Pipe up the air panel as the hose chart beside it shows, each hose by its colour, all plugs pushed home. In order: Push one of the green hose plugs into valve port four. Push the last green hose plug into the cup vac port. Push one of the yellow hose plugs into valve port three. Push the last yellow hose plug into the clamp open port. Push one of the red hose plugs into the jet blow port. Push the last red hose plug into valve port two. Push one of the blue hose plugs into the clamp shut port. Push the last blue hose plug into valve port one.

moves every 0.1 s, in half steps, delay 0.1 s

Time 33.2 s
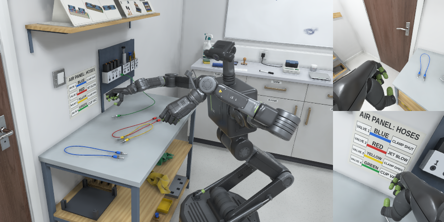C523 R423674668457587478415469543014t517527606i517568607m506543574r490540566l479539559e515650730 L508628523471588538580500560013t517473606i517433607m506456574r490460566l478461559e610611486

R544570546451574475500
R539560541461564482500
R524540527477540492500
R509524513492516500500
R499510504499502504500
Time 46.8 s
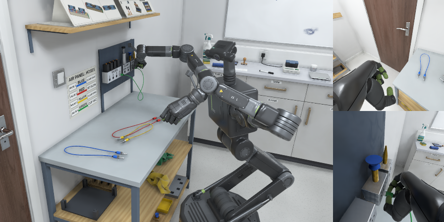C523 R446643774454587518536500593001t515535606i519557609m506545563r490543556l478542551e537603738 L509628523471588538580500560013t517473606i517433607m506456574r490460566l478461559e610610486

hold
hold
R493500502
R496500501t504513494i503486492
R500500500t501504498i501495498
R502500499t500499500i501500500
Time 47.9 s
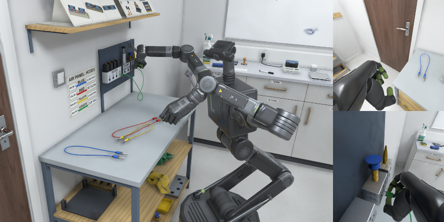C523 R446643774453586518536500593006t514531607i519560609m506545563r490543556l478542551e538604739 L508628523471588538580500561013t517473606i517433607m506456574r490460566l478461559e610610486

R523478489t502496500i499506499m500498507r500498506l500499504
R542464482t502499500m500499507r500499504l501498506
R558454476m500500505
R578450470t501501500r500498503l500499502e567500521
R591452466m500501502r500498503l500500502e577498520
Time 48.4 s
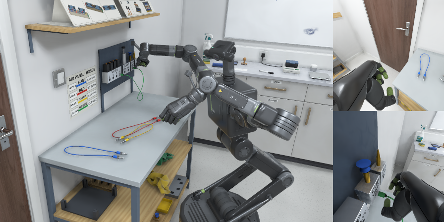C523 R454636771453586518536500593014t516526606i517567608m506543573r490541561l478540557e548604743 L508628523471588538580500560013t517473606i517433607m506456574r490460566l478461559e610611486

R603458460r500499503e586496518
R607464459m500500501r500500502e590492513
R596474465
R577484472r500501501l501499501
R544492482r500501501
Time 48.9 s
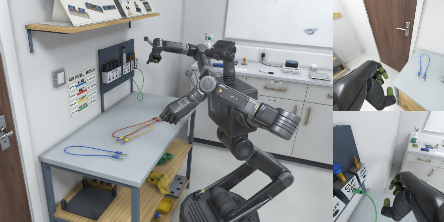C523 R477628763452586518536500593013t517527606i517567608m506544574r490539565l478540559e567602746 L509627523471588538580500560013t517473606i517433607m506456574r490460566l478461559e611610486

Rr500501501
hold
hold
R500498500
B502502505
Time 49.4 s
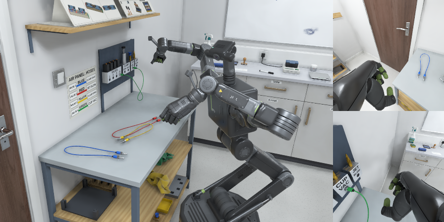C523 R481628761453586518536500593013t517527606i517567608m506543574r490540566l479539560e569602746 L509628523471588538580500560013t517473606i517433607m506456574r490460566l478461559e611610486

B506506519
B511513538
B516519553
B518521558
B517519556
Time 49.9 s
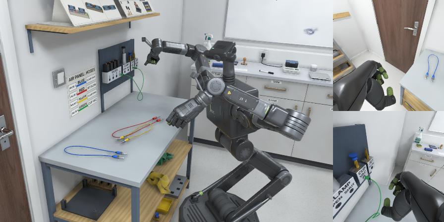C523 R463628740451586512525500597013t517527606i517567608m506543574r490540566l479539560e549602732 L517627506467588534572500569013t517473606i517433607m506456574r490460566l478461559e625611480

B513515543
B507508523
hold
hold
hold
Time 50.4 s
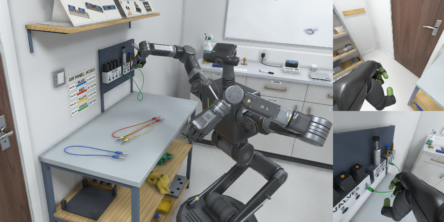C523 R448628719450586508515500599013t517527606i517567608m506543574r490540566l479539560e538602723 L527628492463587531565500576013t517473606i517433607m506456574r490460566l478461559e634610478

hold
hold
hold
hold
hold
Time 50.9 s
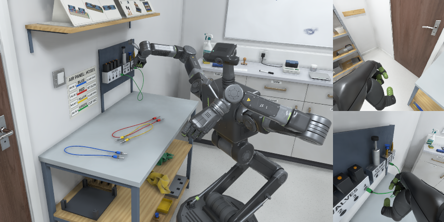C523 R448628719450586508515500599013t517527606i517567608m506543574r490540566l479539560e538602723 L527628492463588531565500576013t517473606i517433607m506456574r490460566l478461559e634610478

R501500471500494500500t500499500e506480491
R503504439500486500500e505472487
R506510396500476500500e495478488
R507518370500468500500e479496493
R506526355500464502500e465504493
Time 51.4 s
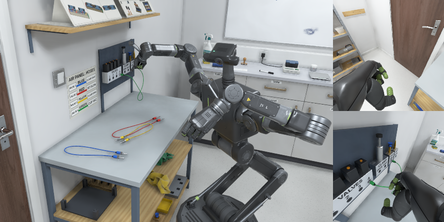C523 R449629706450586503505500600014t517526606i517567608m506543574r490540566l479539560e537598721 L527627492463588531565500576013t517473606i517433607m506456574r490460566l478461559e634610478

R505534351500462502500e452504488
R505540351500462502500e445498482
R504544355498464500500e441490472
R504550355498462500500e438478461
R504552355498462500500e434472450
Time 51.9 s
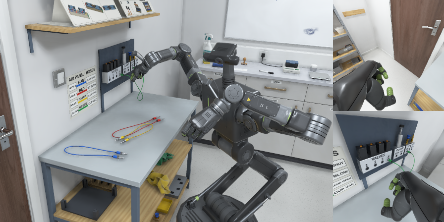C523 R451638671450586488476499597014t517526606i517567608m506543574r490540566l479539560e524596715 L527628492463588531565500576013t517473606i517433607m506456574r490460566l478461559e634610478

R505556359498462501500e432470443
R505562359498462501500e430466428
R504564363498462501500
R504570363498462501500
R503576367498462500500e416496408
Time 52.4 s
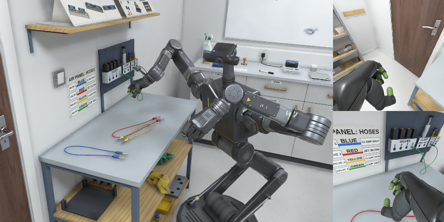C523 R453652638455586474449499586014t517526606i517567608m506543574r490540566l479539560e508587696 L527628492463588531565500576013t517473606i517433607m506456574r490460566l478461559e634610478

R502582370498462500500e403536419
R502588379496462499500e399574435
R503596385496462501500e400602437
R503604402496466501500e414610443
R502606420498472501500e432594443
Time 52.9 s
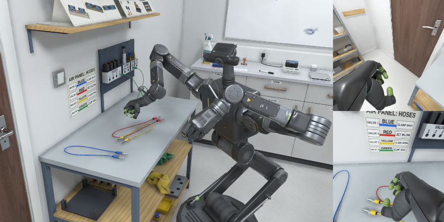C523 R455673608465585462426500567014t517526606i517567608m506543574r490540566l479539560e486602678 L527628492463588531565500576013t517473606i517433607m506456574r490460566l478461559e634610478

R501588449498480501500e458560454
R501566471
R498534491
hold
R500500502
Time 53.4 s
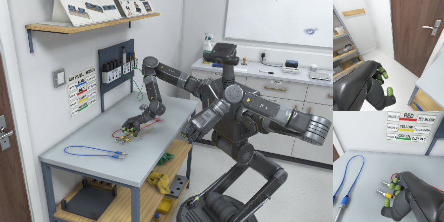C523 R456690598469585457419500558014t517526606i517567608m506543574r490540566l479539560e480611670 L527628492463588531565500576013t517473606i517433607m506456574r490460566l478461559e634610478

hold
hold
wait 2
R499498504
hold
R501498504
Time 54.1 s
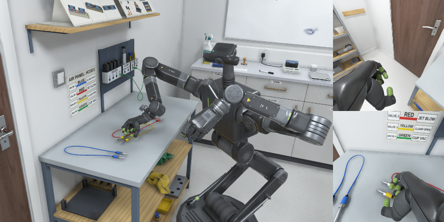C523 R456690598469585457419500558014t517526606i517567608m506543574r490540566l479539560e480611671 L527628492463588531565500576013t517473606i517433607m506456574r490460566l478461559e634610478

hold
R501498502
hold
R502504509500502500500
R505514522500506500500
R506524533500510500500e497522514
R506530533500510500500e496540517
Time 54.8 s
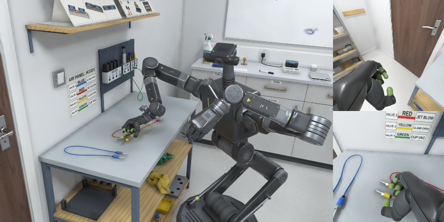C523 R456692602468585458421500561014t517526606i517567608m506543574r490540566l479539560e480613672 L527628492463588531565500576013t517473606i517433607m506456574r490460566l478461559e634610478

R506532524500508500500e494548517
R505530514e494542509
R498522500e493528502
R491512487e493516488
R483502479e493504480
